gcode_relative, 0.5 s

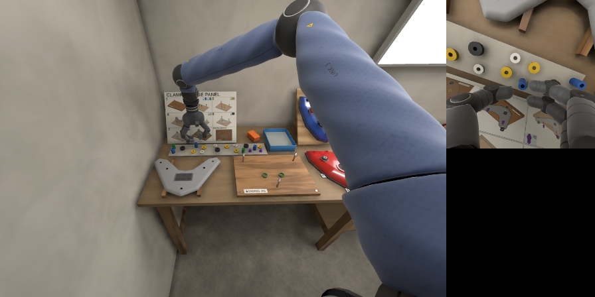R 879 10 68, 0 0 -100, -15 99 0, 24, tips 0 -24 159, 15 22 160, -15 22 160. Base. Camera 142 -18 599, 76 -13 -64, -17 -99 0

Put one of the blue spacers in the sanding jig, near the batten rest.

G91 G1 X4.9 Y1.7 Z-32.0 A0.0 B-0.4 C0.0 S24.1
